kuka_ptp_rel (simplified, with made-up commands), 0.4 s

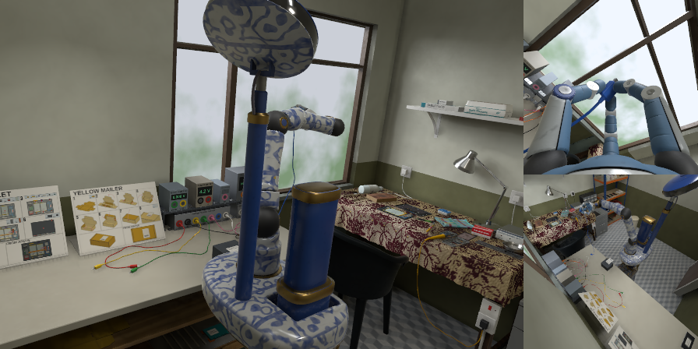R joints 31 20 -58 89 -71 -96 142, 418 -398 632, 99 9 5, 5 -87 49, 15, tips 0 -17 145, 11 7 144, -14 8 144. Torso joints 528. Base. Camera -878 784 818, 75 -61 -26, -61 -79 9

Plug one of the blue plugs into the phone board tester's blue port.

PTP_REL {A1 -4.00, A2 -0.34, A3 -3.07, A4 7.91, A5 -4.66, A6 -0.53, A7 -6.74}
GRIP(0.1)
